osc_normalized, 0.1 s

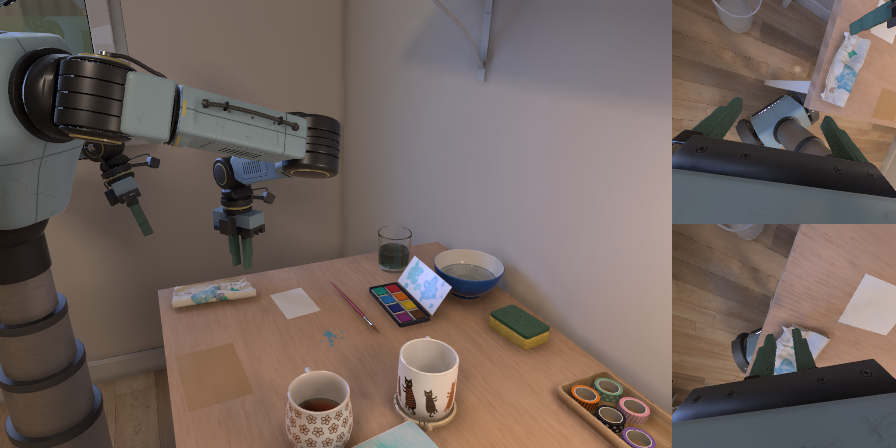R 383 -179 50, -6 -5 -100, -15 -99 6, 24. L 344 55 105, 1 -41 -91, -65 -70 31, 110. Camera -465 -789 577, 84 37 -39, 41 -91 0

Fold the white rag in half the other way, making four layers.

[-0.001, 0.002, 0.020, 0.000, 0.000, 0.000, 0.57, 0.000, 0.000, 0.000, 0.000, 0.000, 0.000, -1.00]
